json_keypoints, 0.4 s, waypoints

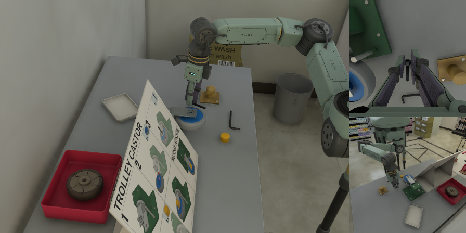R 671 -217 882, 9 6 -99, -19 -98 -8, 12. Base. Camera 582 824 1653, 10 -77 -63, -99 -16 3
{"arm": {"points": [660.9, -224.1, 1001.7, 674.5, -201.2, 883.6, 668.3, -232.4, 881.2]}, "base": [0.0, 0.0, 0.000]}

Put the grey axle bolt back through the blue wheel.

{"arm": {"points": [605.4, -209.6, 1054.4, 653.6, -163.6, 954.1, 656.1, -182.7, 948.5]}}
